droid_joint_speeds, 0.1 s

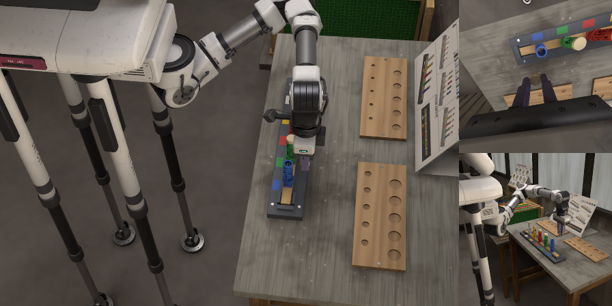R joints -39 110 74 119 65 93 95, 592 -168 1043, 0 0 -100, -2 100 0, 23. Torso joints 619. Base. Camera 683 -1177 2352, -16 60 -78, 98 18 -7

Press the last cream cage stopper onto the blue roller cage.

[-0.20, -0.05, -0.09, 0.28, -0.02, -0.02, -0.08, 0.89, 0.000, 0.000, 0.000, 0.00]
